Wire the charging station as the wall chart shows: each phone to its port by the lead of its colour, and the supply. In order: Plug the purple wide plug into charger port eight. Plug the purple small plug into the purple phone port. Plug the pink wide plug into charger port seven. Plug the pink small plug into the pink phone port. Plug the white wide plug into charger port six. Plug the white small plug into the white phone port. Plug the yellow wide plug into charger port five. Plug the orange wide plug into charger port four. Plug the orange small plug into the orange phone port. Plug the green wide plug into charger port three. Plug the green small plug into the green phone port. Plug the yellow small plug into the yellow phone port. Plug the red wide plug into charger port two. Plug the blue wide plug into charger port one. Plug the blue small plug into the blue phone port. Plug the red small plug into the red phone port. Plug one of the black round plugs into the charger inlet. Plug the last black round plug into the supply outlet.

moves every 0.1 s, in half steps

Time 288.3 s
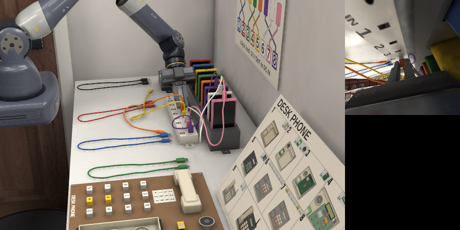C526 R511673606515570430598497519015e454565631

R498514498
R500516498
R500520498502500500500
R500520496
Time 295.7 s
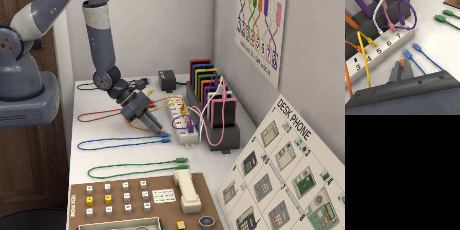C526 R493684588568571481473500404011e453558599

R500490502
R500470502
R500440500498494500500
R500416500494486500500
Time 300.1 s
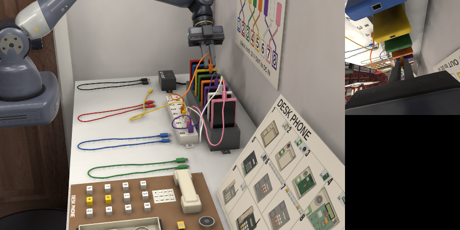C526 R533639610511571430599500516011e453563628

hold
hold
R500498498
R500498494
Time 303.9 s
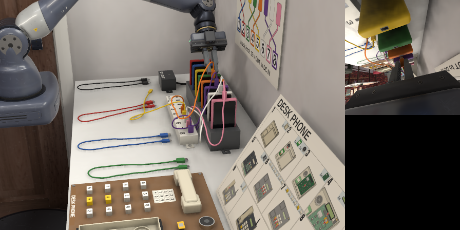C526 R535642603512570430599500516011e454563625

R496504498
R496508498
R498510500
R498514500
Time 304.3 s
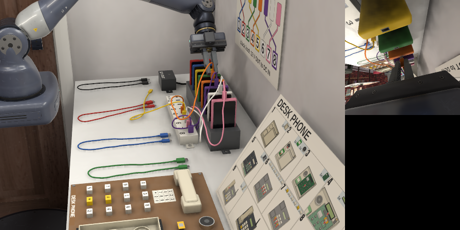C526 R535643603512570429599499516011e454564625

R498518498
R500524498
R500528498
R500500498502500502500
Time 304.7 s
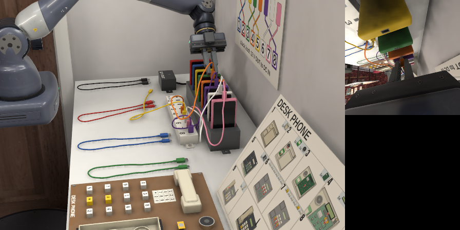C526 R535643603512569428599499516012e455564626

hold
hold
R498500498
hold
hold
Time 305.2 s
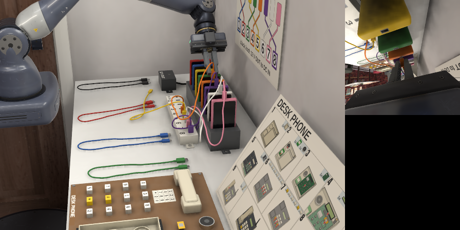C526 R535643603512570429599500516011e455564626

R498498498502500500500
R498494500
R496492498
hold
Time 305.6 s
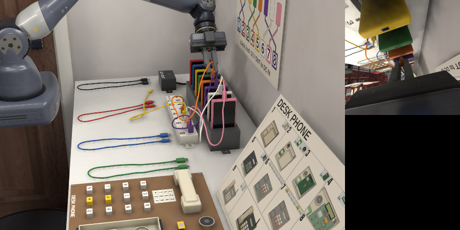C526 R535642603512570430599500516011e454563625

R496502496
R496508496
R498510498
R498512500
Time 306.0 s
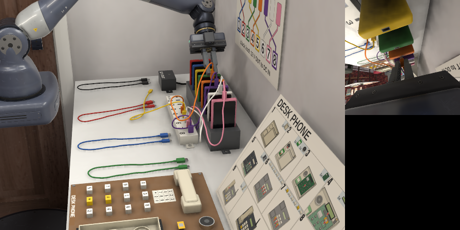C526 R534643603512570429599499516011e454563625

R498516500
R498520498
R498526498504498502500
R498530498
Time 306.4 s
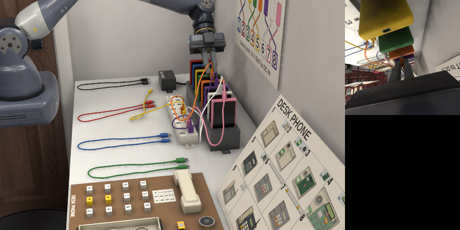C526 R534643603512569428599499516011e455564626

R500500498502500502500
hold
hold
R498500498502500500500
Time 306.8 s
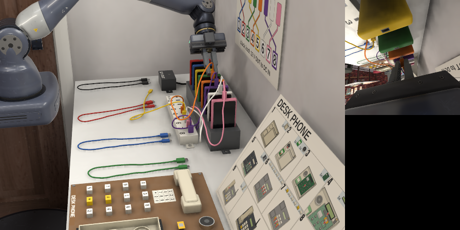C526 R534643602512569429599500516011e454564625

hold
hold
hold
hold
R498494500502500502500
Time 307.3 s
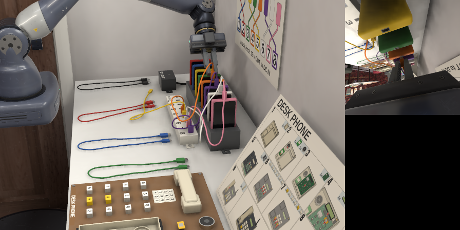C526 R534643603512570429599499516011e454564625

R498490500
R498490498
R498494498
hold
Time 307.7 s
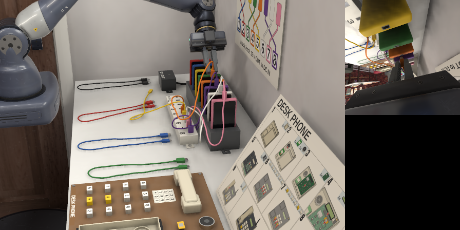C526 R534642603511570430599500516011e454563625

hold
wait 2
R500498502500498498500
R500500504
R500502504
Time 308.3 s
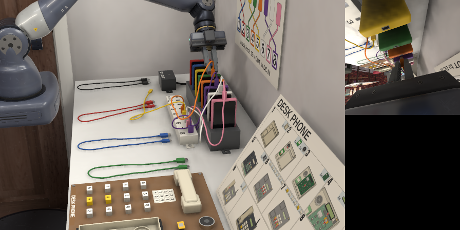C526 R535642603512570430599500517011e454563625

R500508500
R498508498502500500500
R498508498
R498510500
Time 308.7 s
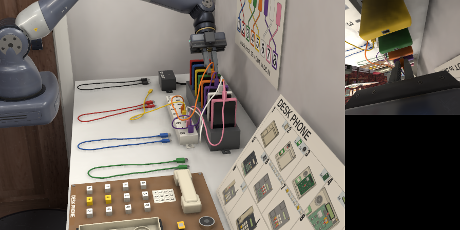C526 R535643603512570430599499517011e454564625

R498512500
R498516498
R498518498
R498520500
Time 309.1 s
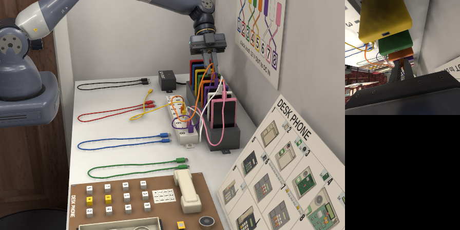C526 R535644603513570429599499517011e455564626

R498522498
R498518500
hold
hold
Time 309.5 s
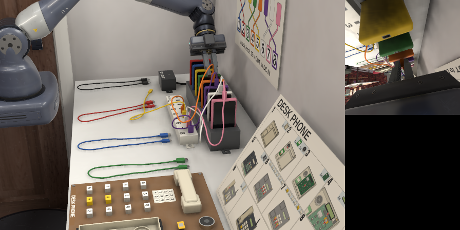C526 R535645604513569429599499517011e455565626

R498518498
hold
R498512498502500502500
R500502500502500500510
R500498500502500498500
hold
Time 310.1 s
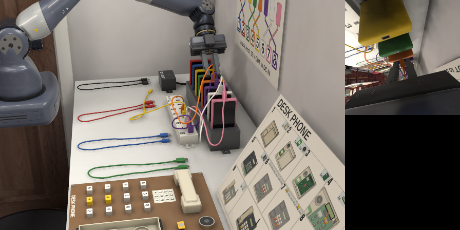C526 R535645604513569429599498517021e455565626

hold
hold
hold
R494488510500500500505
R489474523
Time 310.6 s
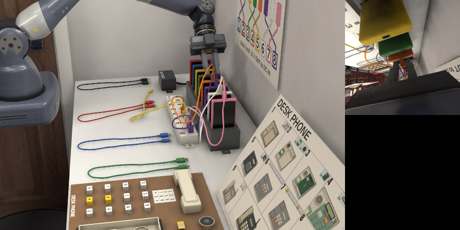C526 R535644604513569429599498517021e454564627

R474454541502500500500
R454442550504504498500
R426442543514512491500
R407454520525520485500
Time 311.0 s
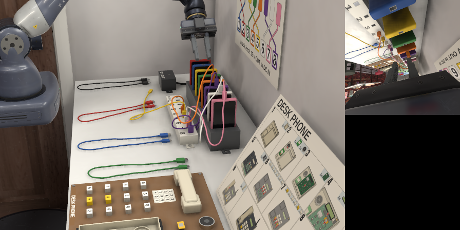C526 R525633614513572432599495513026e446554629

R411470476535528476500
R431490439541534474500
R452504416543536474500
R464508410543536472500
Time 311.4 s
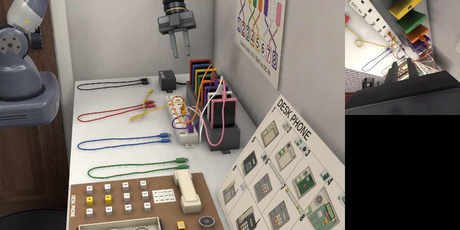C526 R510630604514586452596476486026e429538617

R470512409543534472500
R472514409543534470500
R474518409543536470500
R476522411543534472500
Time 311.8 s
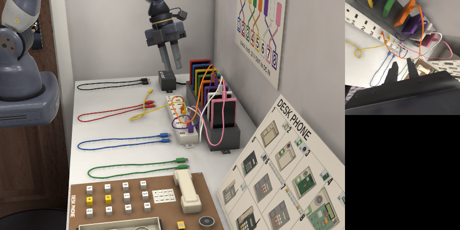C526 R504633587523593473584467457026e419531603

R476528411543534472500
R478530415541534472500
R480534421539532474500
R481536425537530474500
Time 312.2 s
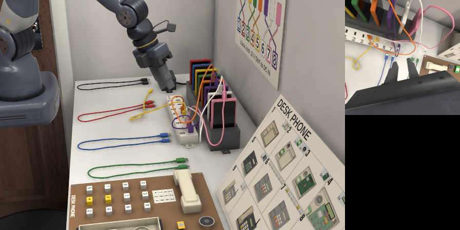C526 R499641566541591498559472424026e416531591

R483534431535528476500
R485534433535528476500
R491544428537530474500
R503554430537530474500
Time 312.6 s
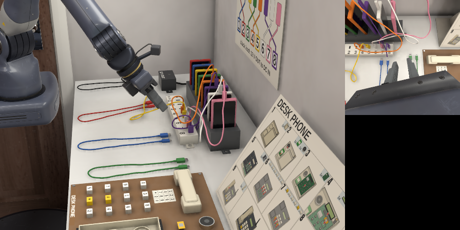C526 R496648553555583509539484409026e419537577

R525566443531526479500
R543572466521520483500
R548566490512512489500
R544548502
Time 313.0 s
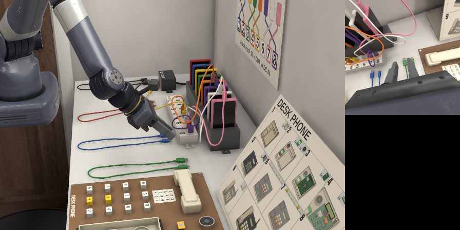C526 R503664542569571515521500402026e430550563

R532530509
R518518507500500500500
R508508504
hold
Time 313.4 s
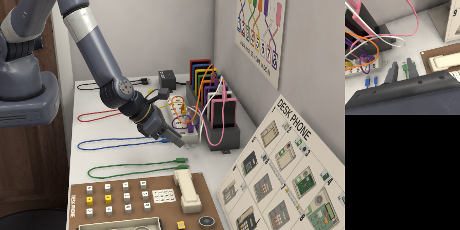C526 R508669543569571515521500402026e435555562

hold
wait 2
R498498502
R498498504
hold
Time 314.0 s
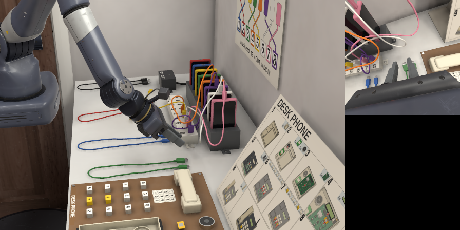C526 R508669544569571515521500402026e435555562

hold
hold
R500508500
R498518502
R498532504500502500500
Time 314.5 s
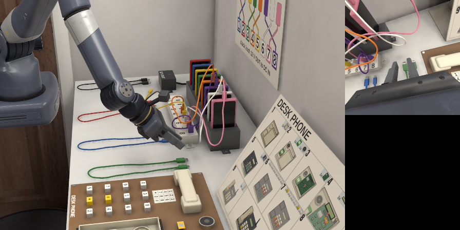C526 R508671544569571515521500402026e436556562

R498540504500506500500
R498542502
R496540500500504500500
R498534500
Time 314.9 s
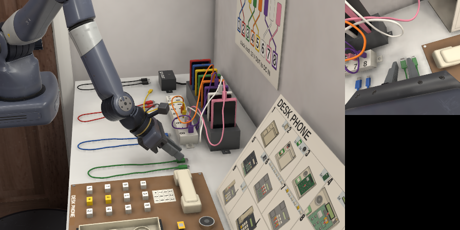C526 R508681544569571512517501401026e440562559

R500524500
R498516500
R498508500
hold
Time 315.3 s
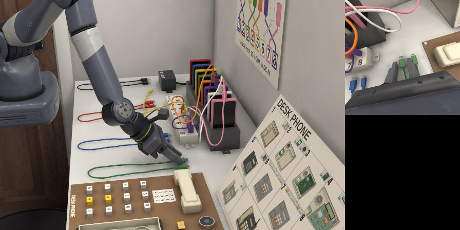C526 R508684544570571512517500401026e441565558

hold
R500498502500500500474
hold
hold
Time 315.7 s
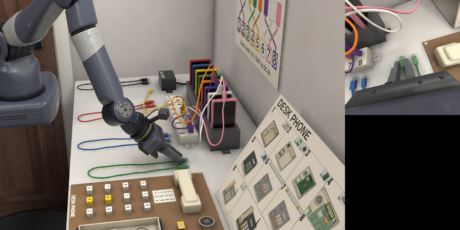C526 R508684544570571512517500401016e441565558

R498500500
hold
hold
R490488498
R478472497
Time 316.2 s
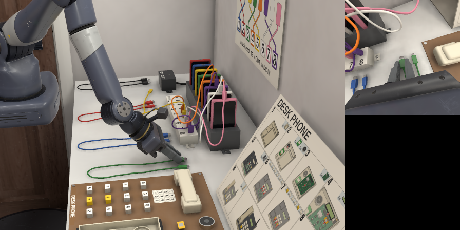C526 R508684544570571512517500401015e441564558

R458448494496498500500
R442428493492494504500
R430416499484486511500
R428414511475478517500
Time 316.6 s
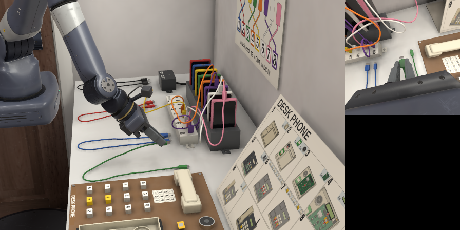C526 R494667543565575511524493403015e429550562

R446420536469472523500
R469428559465468528500
R487442567465470526500
R495450564467474522500
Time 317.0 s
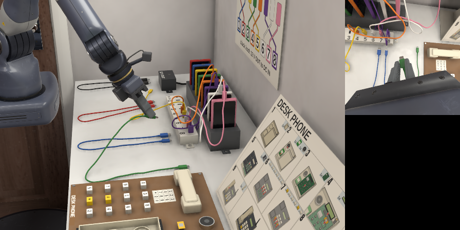C526 R488653555549587502547476415015e418535580

R499456560471476519500
R499456560471476519500
R499454564469474521500
R499454570467472524500
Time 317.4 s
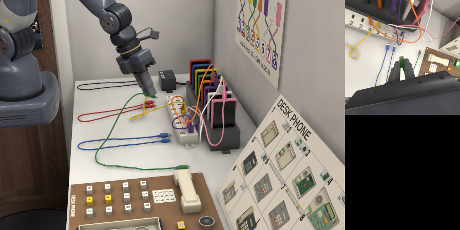C526 R488643569536593489566467433015e411529594

R500460580465468526500
R500472590461466528500
R502492598457466528500
R502514596459466528500
